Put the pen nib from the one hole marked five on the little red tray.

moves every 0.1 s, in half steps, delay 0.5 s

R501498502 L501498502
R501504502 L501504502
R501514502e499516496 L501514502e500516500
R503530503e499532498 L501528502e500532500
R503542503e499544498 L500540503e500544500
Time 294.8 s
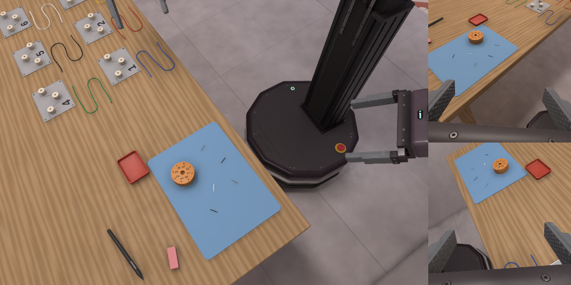C564 R447633400526566429403519482110e476551499 L557632321420557520526503596110e626517302

R500550503e498548494 L500550503e503552500
R500550503e499548493 L503552503e503554500
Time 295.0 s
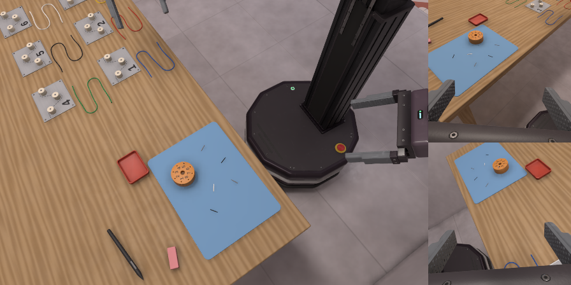C564 R447633400526566429403519482110e476552499 L557632321420557520526503596110e626518302

R501542502e499544496 L503544503e500546500
R503540500e500542497 L501540502e500542500
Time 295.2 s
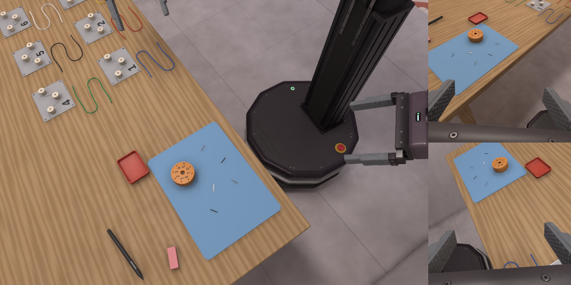C564 R447637400526566429403519482110e476555499 L557635321420557520526503596110e626521302

R501540502e499542496 L501538502e500540500
R501538502e500540497 L501538502e500540500
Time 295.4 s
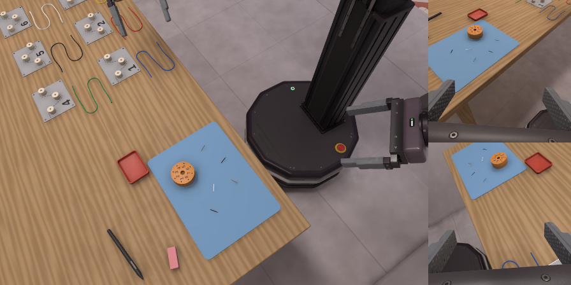C564 R447643400526566429403519482110e476560499 L557641321420557520526503597110e626527302

R503538503e499540498 L501538502e500540500
R503536503e499540498 L501536502e499538498
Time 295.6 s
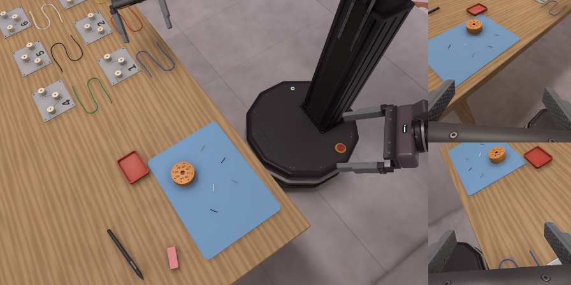C564 R447648400526566429403519482110e476565498 L557646321420557520526503596110e626532302

R501526502e498536501 L501526502e497528500
R501512502e498520501
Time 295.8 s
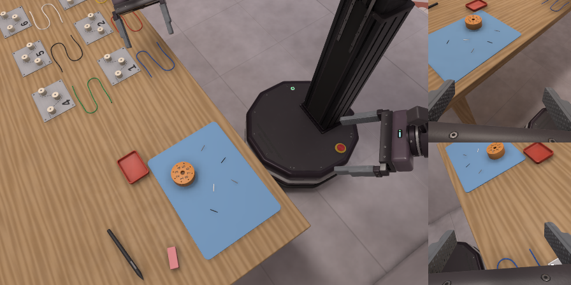C564 R447653400526566429403519482110e476570498 L557651321420557520526503597110e626537302

L501500502
hold
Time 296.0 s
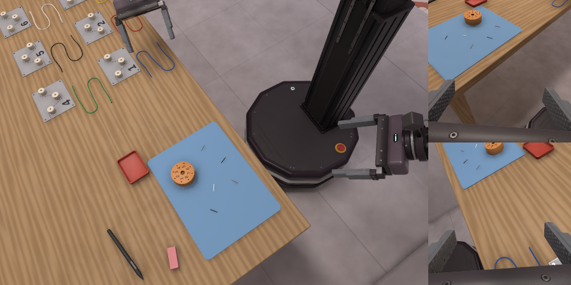C564 R447657400526566429403519482110e476574498 L557656321420557520526503597110e626541302

L503502503
R501500502
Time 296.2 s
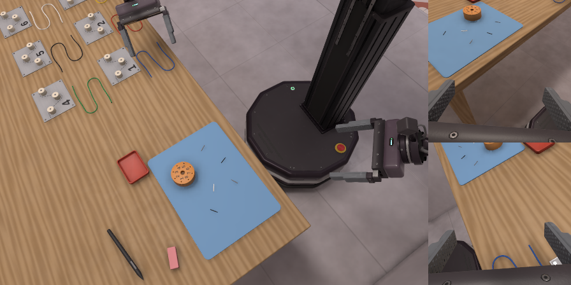C564 R447660400526566429403519482110e476578499 L557659321420557520526503596110e626544302

L500500503500500500493
L488500502500498497500
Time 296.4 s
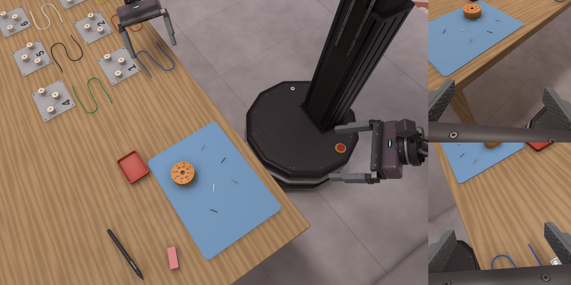C564 R447660400526566429403519482110e476579499 L557659321420557520526503597110e626544302

L471498503501494494486
L444498504500488490500
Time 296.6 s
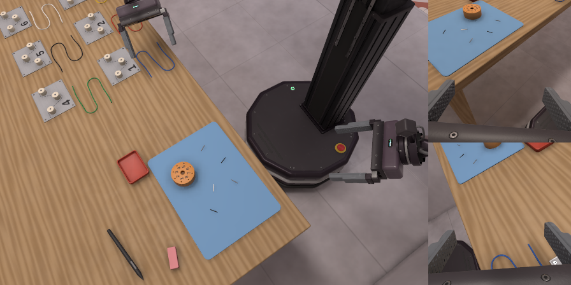C564 R447661400526566429403519482110e476579499 L557659321420557520526503596110e626545302

L420500505502484486480
L408500504502482483500
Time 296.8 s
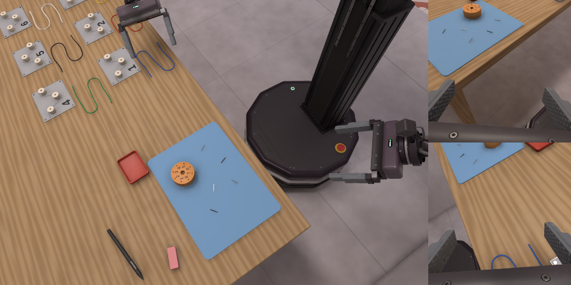C564 R447661400526566429403519482110e476579499 L557659321420557520526503597110e626545302

L406500504501482482493
L408500504501482482500
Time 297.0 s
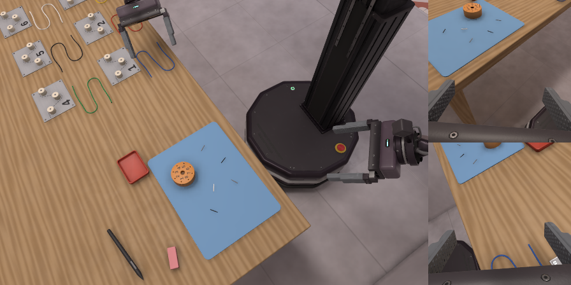C564 R447661400526566429403519482110e476579499 L554659321421558518524502597109e626545302

L410500506501482482493
L410502506502482480500
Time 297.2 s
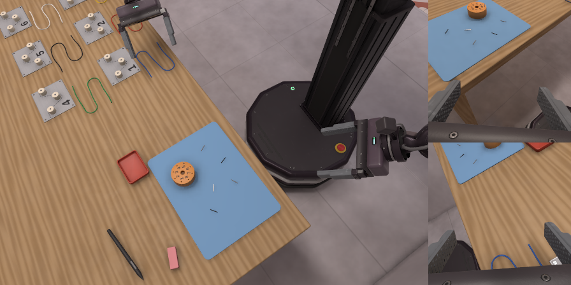C564 R447661400526566429403519482110e476579499 L545659321423562514518501598089e626546302

L410502503503480482493
L410502503502480483500
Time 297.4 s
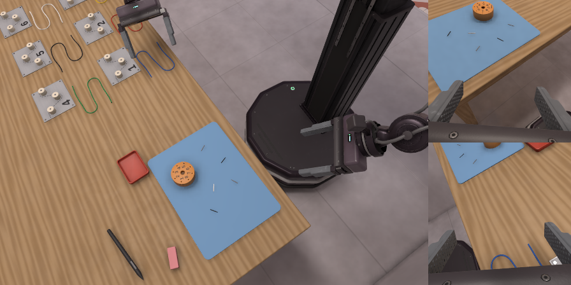C564 R447661400526566429403519482110e476579499 L534660321427567509511499599082e627551302

L408504504501482482493
L410506506501482482500
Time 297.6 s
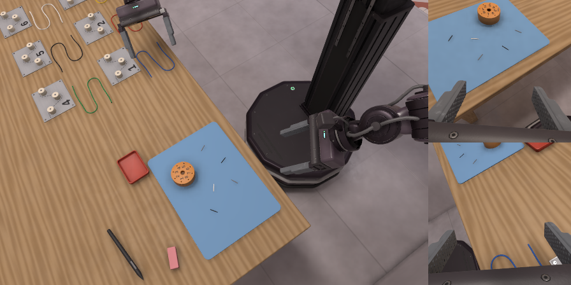C564 R447661400526566429403519482110e476579499 L524660322431572504504498600075e626559302

L410508506501482482500
L410510506502482480500
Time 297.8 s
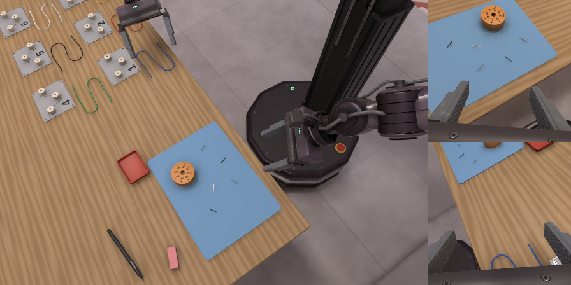C564 R447661400526566429403519482110e476579499 L513660322436577500496497600068e623570303

L413512506502482480500
L420516505502482483500
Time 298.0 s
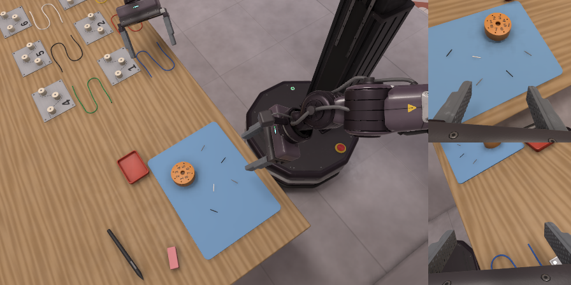C564 R447661400526566429403519482110e476579499 L503661322441581496489497599061e615583305

L428522506502484486500
L451522503501490489500
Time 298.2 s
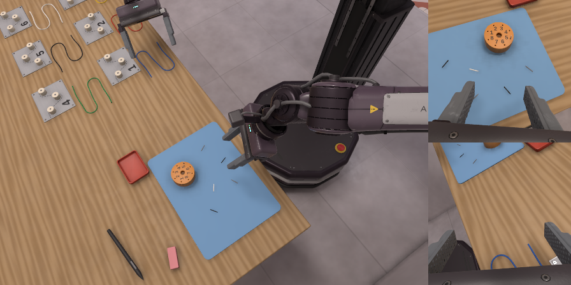C564 R447661400526566429403519482110e476579499 L493662323447585492482498598061e603593307

L476520502499494493500
L494512499499496496500
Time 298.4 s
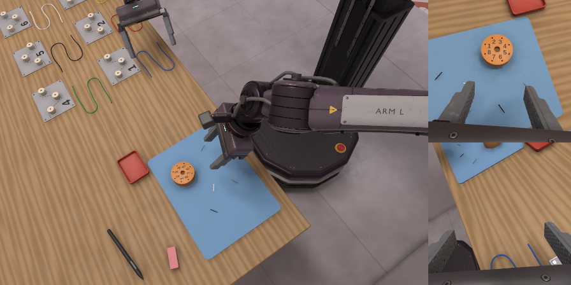C564 R447661400526566429403519482110e476579499 L482663323455588490475498597061e589599311

hold
hold
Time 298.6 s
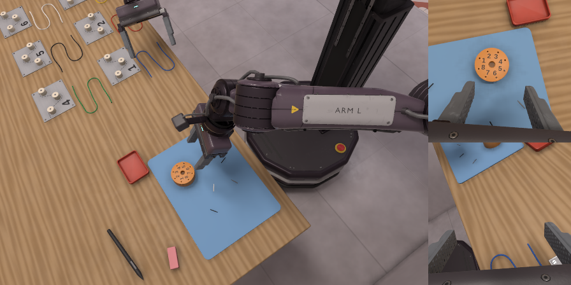C564 R447661400526566429403519482110e476579499 L474666324460591488468499595061e577602315

hold
hold
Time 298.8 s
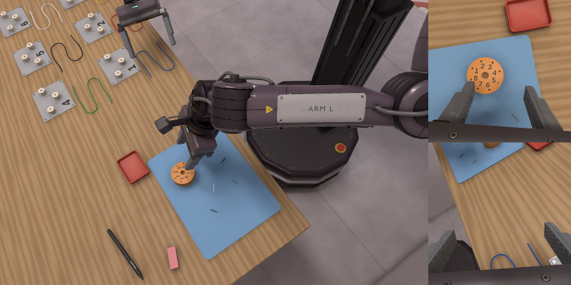C564 R446661400526566429403519482110e476579499 L470668324464592487466500594061e572602317

hold
hold
